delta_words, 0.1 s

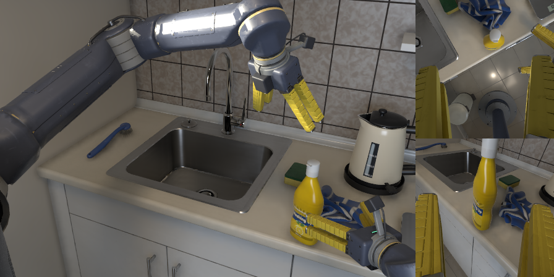R 286 581 751, -32 18 93, 95 0 32, 110. L 173 370 823, 33 90 29, 66 0 -75, 110. Camera 1642, 0 46 89, 100 0 0

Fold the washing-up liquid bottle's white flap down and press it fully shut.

done
